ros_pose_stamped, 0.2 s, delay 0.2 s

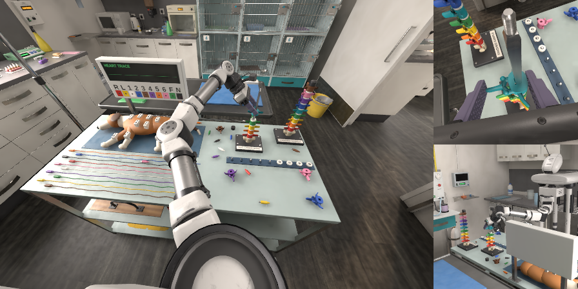R 870 -117 223, -9 -71 -70, -99 12 1, 60. Base. Camera 250 8 607, 69 7 -72, 10 -100 0
pose: {position: {x: 0.8703, y: -0.1168, z: 0.2234}, orientation: {x: 0.615, y: -0.688, z: 0.252, w: 0.291}}
gripper: {position: 0.0596}
base: {forward: 0.0000, left: 0.0000, turn_left: 0.000}

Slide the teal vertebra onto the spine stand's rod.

pose: {position: {x: 0.8713, y: -0.1167, z: 0.1948}, orientation: {x: 0.615, y: -0.688, z: 0.253, w: 0.291}}
gripper: {position: 0.0496}
base: {forward: 0.0002, left: -0.0002, turn_left: 0.000}
